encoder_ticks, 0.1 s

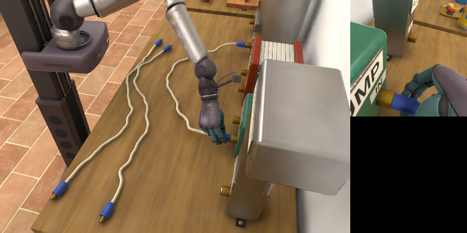R joints -17 76 -54 81 27 20 92, 642 -270 58, 43 -10 -90, -21 -98 0, 17, tips 12 32 123, 23 65 125, 6 64 125, -10 43 56, -22 42 51. Torso joints 864. Base. Camera 543 -916 803, -7 70 -71, 99 10 0
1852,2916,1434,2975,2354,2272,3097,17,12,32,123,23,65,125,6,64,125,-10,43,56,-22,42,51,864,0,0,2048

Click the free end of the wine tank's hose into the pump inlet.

1857,2900,1449,2991,2348,2244,3070,2,17,57,114,21,51,120,6,52,120,-10,43,56,-22,42,51,865,0,0,2048
